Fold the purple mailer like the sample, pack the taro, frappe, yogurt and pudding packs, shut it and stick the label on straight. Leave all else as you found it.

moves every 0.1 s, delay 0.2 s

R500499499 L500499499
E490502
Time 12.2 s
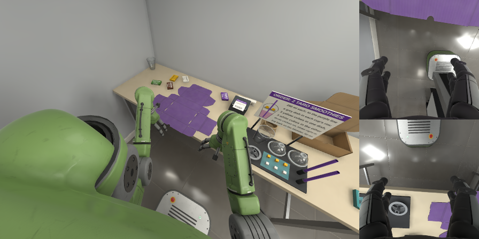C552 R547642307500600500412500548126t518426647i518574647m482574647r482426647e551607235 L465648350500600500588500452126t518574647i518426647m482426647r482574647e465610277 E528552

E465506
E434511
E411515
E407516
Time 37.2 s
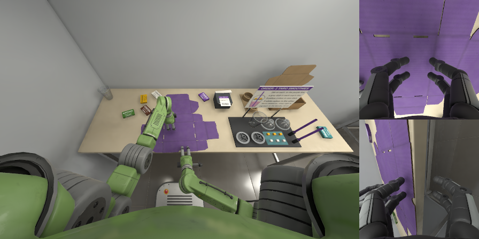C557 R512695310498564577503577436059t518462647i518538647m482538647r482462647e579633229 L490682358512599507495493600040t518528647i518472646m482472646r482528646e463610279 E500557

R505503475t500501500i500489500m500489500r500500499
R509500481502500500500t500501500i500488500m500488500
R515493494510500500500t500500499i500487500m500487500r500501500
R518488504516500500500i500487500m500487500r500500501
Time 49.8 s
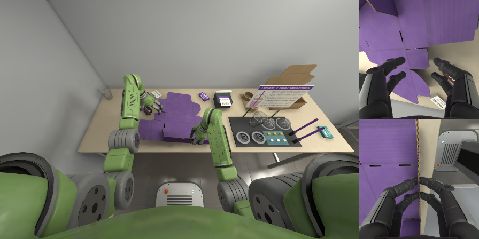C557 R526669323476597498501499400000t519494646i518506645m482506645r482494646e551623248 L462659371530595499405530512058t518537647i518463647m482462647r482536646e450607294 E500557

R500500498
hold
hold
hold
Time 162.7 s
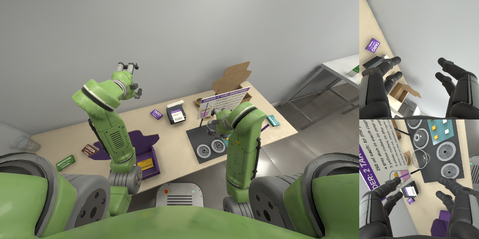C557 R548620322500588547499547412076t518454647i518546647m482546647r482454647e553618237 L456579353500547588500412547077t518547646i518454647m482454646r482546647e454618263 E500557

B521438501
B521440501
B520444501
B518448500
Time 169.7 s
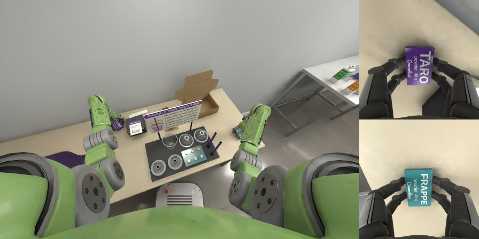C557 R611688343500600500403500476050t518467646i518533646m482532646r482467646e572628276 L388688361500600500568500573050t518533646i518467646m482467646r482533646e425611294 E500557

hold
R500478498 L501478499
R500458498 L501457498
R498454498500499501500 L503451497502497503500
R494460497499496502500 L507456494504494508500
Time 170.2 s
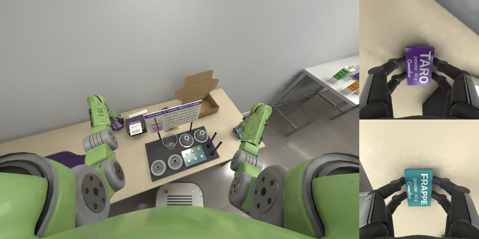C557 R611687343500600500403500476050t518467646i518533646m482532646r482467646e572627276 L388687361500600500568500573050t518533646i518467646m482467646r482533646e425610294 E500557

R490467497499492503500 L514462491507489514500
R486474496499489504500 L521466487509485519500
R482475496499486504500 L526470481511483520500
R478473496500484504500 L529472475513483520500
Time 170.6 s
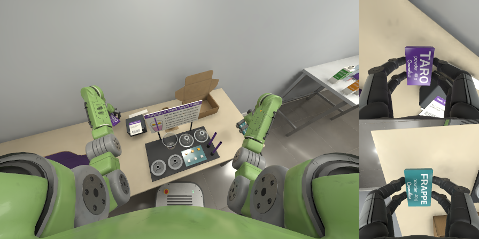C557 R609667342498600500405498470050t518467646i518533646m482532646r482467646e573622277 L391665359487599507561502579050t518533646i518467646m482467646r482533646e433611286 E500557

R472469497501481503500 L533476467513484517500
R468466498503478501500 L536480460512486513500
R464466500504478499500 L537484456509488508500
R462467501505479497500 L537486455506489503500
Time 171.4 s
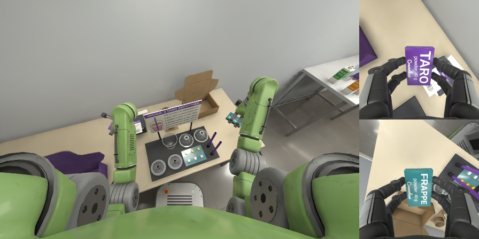C557 R582641342497600506436503423050t518467646i518533646m482532646r482467646e562608272 L418646330449583521524491597050t518533646i518467646m482467646r482533646e453621245 E500557

R458472489511482494500 L541493458499492486500
R459474482512481495500e488512475 L543498462497492483500
R464479474513480495500 L544508468494494480500e495485482
R470486468514481495500 L544519474492496478500
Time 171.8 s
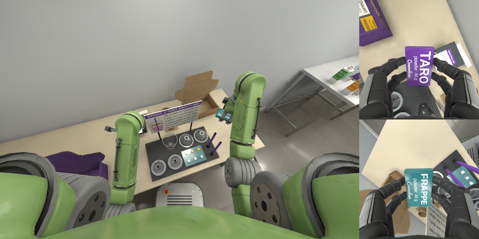C557 R564629341503598520461519410050t518467646i518533646m482532646r482467646e555607263 L436643312460590517510486598050t518533646i518467646m482467646r482533646e452619232 E500557

R478492462514482495500 L541531480491498477500
R486497462512484496500 L536536486491500479500
R493499475507490498500 L522523492494500487500
L508508497498500494500
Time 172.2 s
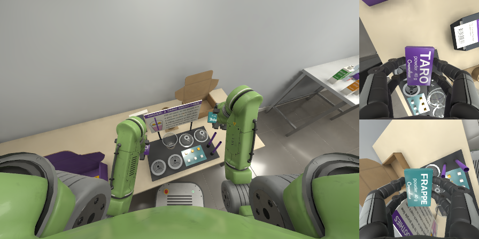C557 R551621329502591541490541409050t518467646i518533646m482532646r482467646e552615246 L455651301488599505501495600050t518533646i518467646m482467646r482533646e451617227 E500557

hold
hold
hold
hold
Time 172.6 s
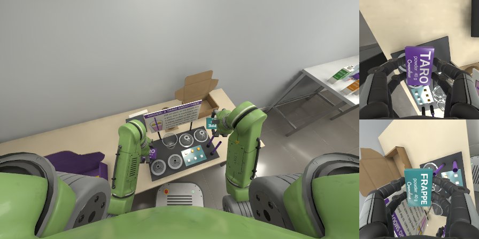C557 R548620323500588547499547412050t518467646i518533646m482532646r482467646e552619238 L461657298500600500501500600050t518533646i518467646m482467646r482533646e451620227 E500557

L500500499
L500501499
hold
hold
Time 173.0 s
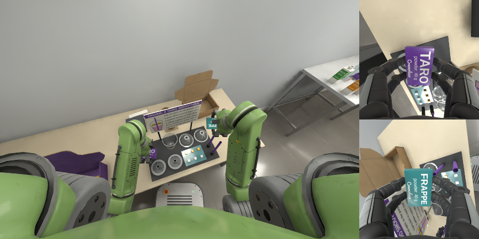C557 R549620323500588547499547412050t518467646i518533646m482532646r482467646e553618238 L461657298500600500501500600050t518533646i518467646m482467646r482533646e451620227 E500557

hold
B499502501
B496506503
B491513506
B485520510
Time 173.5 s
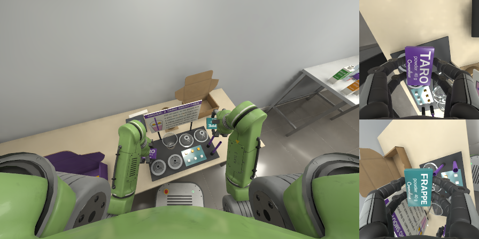C557 R549621323500588547499547412050t518467646i518533646m482532646r482467646e552618238 L461657298500600500501500600050t518533646i518467646m482467646r482533646e451620226 E500557

B480527513
B476533516
B473538519
B469543522
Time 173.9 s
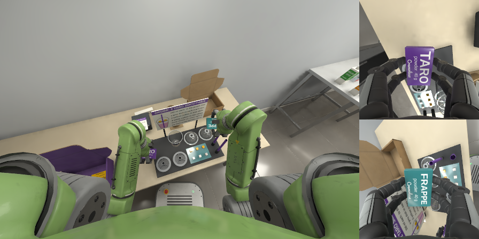C557 R548621322500589546499546411050t518467646i518533646m482532646r482467646e549618236 L460657298500600500501500600050t518533646i518467646m482467646r482533646e448620223 E500557

B466547524
B463550525
B461552526
B460554527
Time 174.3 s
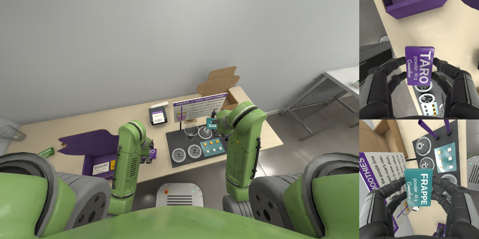C557 R548621322500588547499547412050t518467646i518533646m482532646r482467646e549618236 L460657298500600500501500600050t518533646i518467646m482467646r482533646e448620223 E500557

B459555528
B459556528
B459555528
B460553527
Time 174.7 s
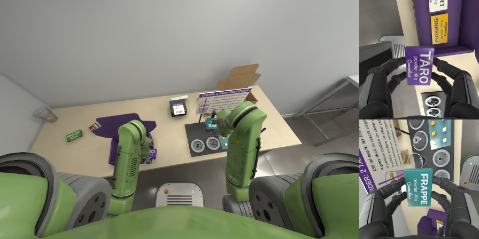C557 R549620323500588547499547412050t518467646i518533646m482532646r482467646e553618238 L461657298500600500501500600050t518533646i518467646m482467646r482533646e451620226 E500557

B462551526
B465548524
B468544522
R502501500500500500500 B471540520
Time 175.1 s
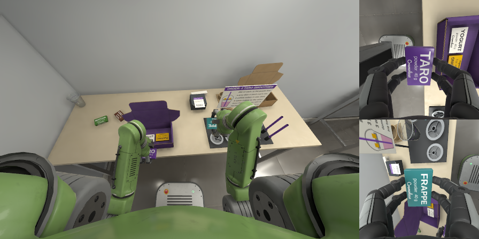C557 R549620323500588547499547412050t518467646i518533646m482532646r482467646e553618238 L461657298501600500501500600050t518533646i518467646m482467646r482533646e452621227 E500557

B475534517
B480528514
R503500501 B484522511
B489516508
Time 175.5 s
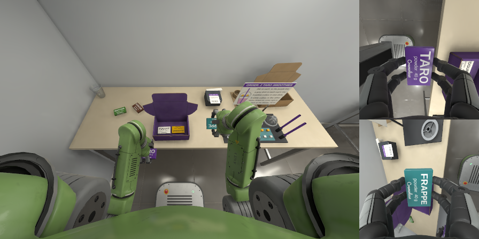C557 R549620323501588547499547412050t518467646i518533646m482532646r482467646e554619239 L461657299501600500501500600050t518533646i518467646m482467646r482533646e452621227 E500557

B494509505
hold
hold
hold
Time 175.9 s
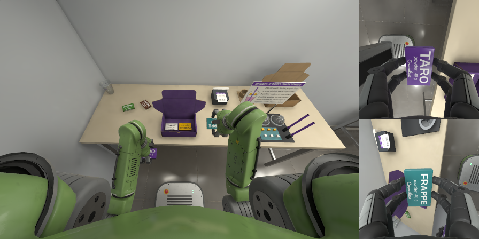C557 R549620323501588547499547412050t518467646i518533646m482532646r482467646e553619239 L461657299501600501501499600050t518533646i518467646m482467646r482533646e452621227 E500557

hold
R499499499
hold
hold
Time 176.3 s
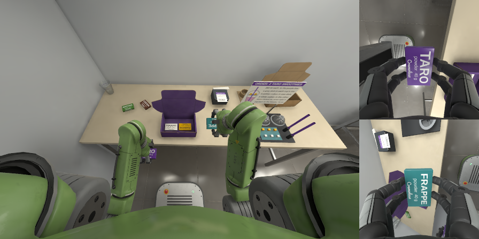C557 R548621322500588547499547412050t518467646i518533646m482532646r482467646e552618238 L460657298500600500501500600050t518533646i518467646m482467646r482533646e450620226 E500557

hold
hold
R488515512495500501500 L512498522500500501500
R475529525489499501500 L523497544
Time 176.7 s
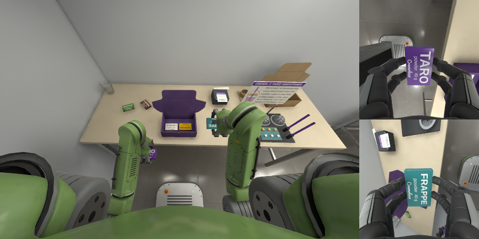C557 R549620323501588547499547412050t518467646i518533646m482532646r482467646e553618238 L461657298500600500501500600050t518533646i518467646m482467646r482533646e451621227 E500557

R470535532487499502500e494495534 L526497553
R469537533487499502500 L527498553501500499500
R469537531487499502500 L528500551502499497500
R469535529488499502500 L528501549502499497500
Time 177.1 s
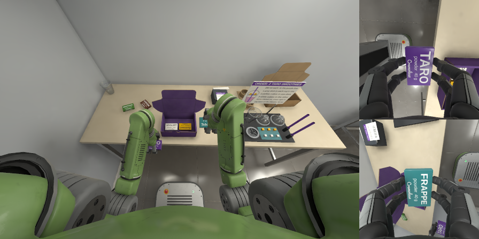C557 R542629330499593537499537407050t518467646i518533646m482532646r482467646e551618249 L467656311499600500501500600050t518533646i518467646m482467646r482533646e453620244 E500557

R470534528488499502500 L528501549502500497500
R470534528488499503500 L528503549501500496500
R471534529489500503500 L525506551500500496500
R473532527490500502500 L520508549500500496500
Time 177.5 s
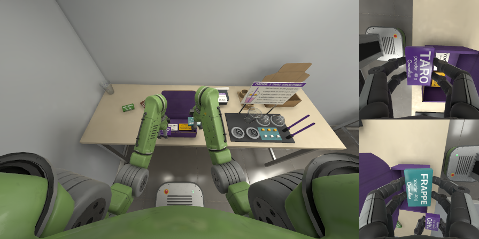C557 R527648344496599515500515401050t518467646i518533646m482532646r482467646e546618266 L481658335502600501500499600050t518533646i518467646m482467646r482533646e460622265 E500557

R483519516494500502500 L512505530
R494505504 L504500509
hold
hold
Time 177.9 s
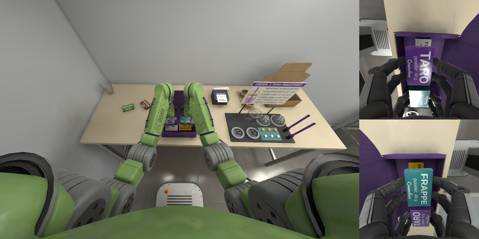C557 R516661353494600499500499400050t518467646i518533646m482532646r482467646e541617281 L490661353507600499500501600050t518533646i518467646m482467646r482533646e465621282 E500557

hold
hold
R500501502 L499501502
R500501502 L499501502
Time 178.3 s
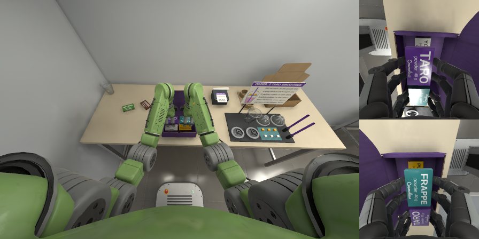C557 R516661354493600500500500400050t518467646i518533646m482532646r482467646e541617282 L490660354507600500500500600050t518533646i518467646m482467646r482533646e465621283 E500557

R500500500
hold
hold
hold
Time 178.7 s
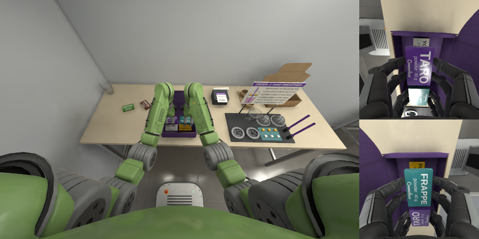C557 R516661354493600500500500400050t518467646i518533646m482532646r482467646e541617281 L490661354507600500500500600050t518533646i518467646m482467646r482533646e465621283 E500557

R499515500 L499516501
R498530502500501499500 L498532503500501501500
R498535503 L498536504
R499534504 L500534504
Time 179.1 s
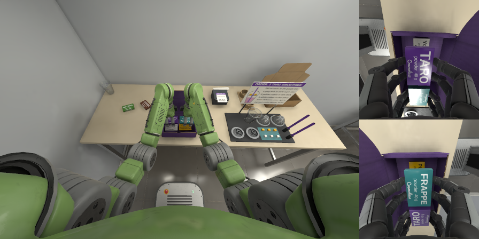C557 R516664355493600500500500400050t518467646i518533646m482532646r482467646e541618282 L490664355507600500500500600050t518533646i518467646m482467646r482533646e465623283 E500557

R500531502 L500531502
R501526500t500506499i500491498m500492499r500510498 L500526500t500494499i500509499m500509499r500491499
R501515498t500502500i500497500m500497500r500503500 L500514499t500498500i500503500m500503500r500497500
R500504498t500499500i500501500m500501500r500499500 L500504498t500501500i500499500m500499500r500501500
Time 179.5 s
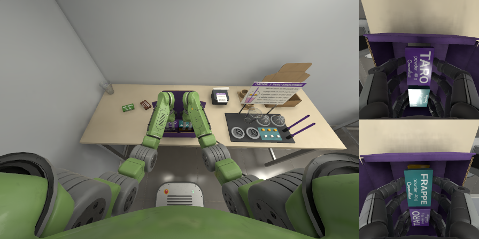C557 R515679356494600499499499400050t518467646i518533646m482532646r482467646e541623282 L490679356506600499501500600050t518533646i518467646m482467646r482533646e465627282 E500557

Rt500499500i500501500m500501500r500499500 Lt500501500i500499500m500499500r500501500
R500499499t500498500i500502500m500502500r500498500 Lt500502500i500498500m500498500r500502500
Rt500498500i500502500m500502500r500498500 Lt500502500i500498500m500498500r500502500
Rt500494500i500506500m500506500r500495500 Lt500506500i500494500m500494500r500506500
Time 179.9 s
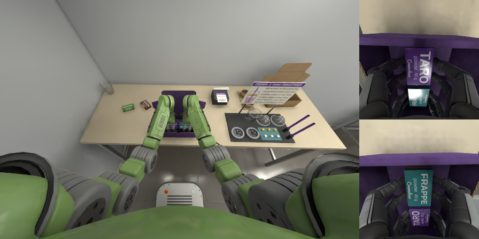C557 R515683356494600500499500400053t518465646i518534647m482534646r482465647e541624282 L490683356506600500501500600053t518535646i518465647m482466646r482535647e464628282 E500557

Rr500495500 Lt500505500r500505500
hold
hold
hold
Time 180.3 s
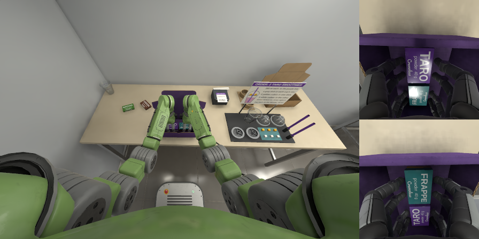C557 R515683356494600500499500400062t518460646i518539647m482539646r482461647e541624282 L490683356506600500501500600063t518539646i518461647m482461646r482539647e465628282 E500557

Rm500501500
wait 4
R500498498 L500498498
hold
R500499498
R500499498
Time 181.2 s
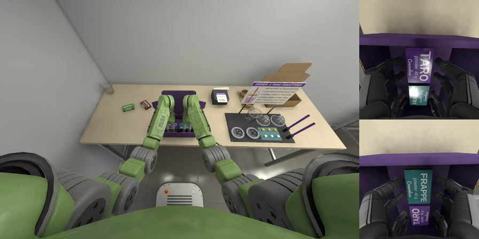C557 R515683356494600500499500400065t518459646i518540647m482541646r482460647e541624281 L490683356506600500501500600065t518540646i518459647m482460646r482540647e464628282 E500557

hold
R500498499 L500498499
R500484498 L500484498
R500466497 L500465497
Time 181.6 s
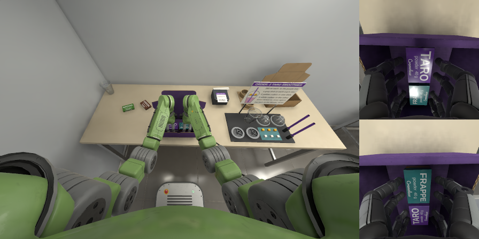C557 R515683356494600500499500400065t518459646i518540647m482541646r482460647e541624281 L490683356506600500501500600065t518540646i518459647m482460646r482540647e464628282 E500557

R500456494 L500455494
R501454492t500502500i500498500m500498500r500502500 L499454492t500498500i500502500m500502500r500498500
R509455492t500507500i500493500m500493500r500507500 L491456492499501500500t500493500i500507500m500507500r500493500
R520458494499500500500t500512500i500488500m500488500r500512500 L479458494t500488500i500512500m500512500r500488500
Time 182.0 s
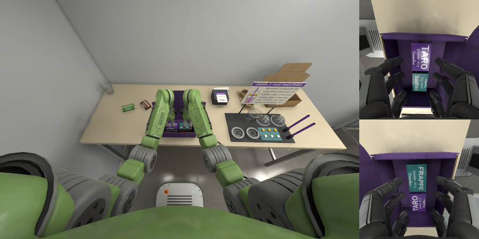C557 R515668354493600501499501400065t518459646i518540647m482541646r482460647e541622281 L489668354507600501501499600065t518540646i518459647m482460646r482540647e465625282 E500557

R526459495498500500500t500512500i500488500m500488500r500512500 L473459495498500500500t500488500i500512500m500512500r500488500
R527460496t500512500i500488500m500488500r500512500 L471460496t500489500i500512500m500512500r500488500
R528462503t500504499i500494499m500494499r500506499 L471462503t500496499i500506499m500506499r500494499
R529464512t500501500i500499500m500499500r500501500 L471464512t500499500i500501500m500501500r500499500
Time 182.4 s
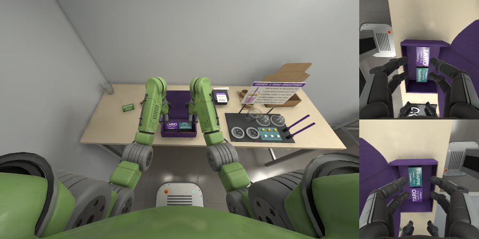C557 R524650352493600500499500400042t518471647i518529647m482530647r482471647e543614280 L481650352507600499501500600042t518528646i518471647m482471647r482529647e462617282 E500557

R529466519t500501500i500499500m500499500r500501500 L471466519i500501500m500501500r500499500
R528469523t500508498i500489497m500490497r500511497 L472468524t500493499i500511498m500510498r500489498
R520480531499500501500t500500501i500499500m500499500r500501500 L480480532500500499500t500500501i500501500m500500501r500499500
R510493539500500502500t500501500i500497500m500497500r500503500 L491494539500500498500t500498500i500503500m500503500r500497500
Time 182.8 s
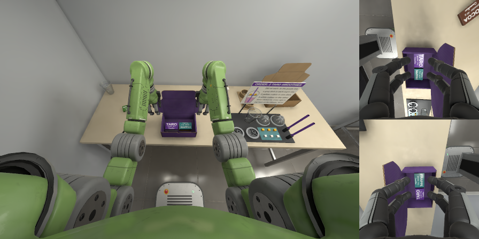C557 R536635358493600499499499400034t518475646i518525646m482525646r482475647e547601285 L468635359507600499501501600035t518526646i518475646m482475646r482525646e458602287 E500557

R502508536501500502500t500498502i500503502m500503502r500497502 L498509535t500501501i500497501m500497501r500503501
R498519525t500500501m500501501r500498501 L502519524501499499500
R497527511501500501500t500500501 L504527510
R496530500t500500499 L504530500502500499500r500501500
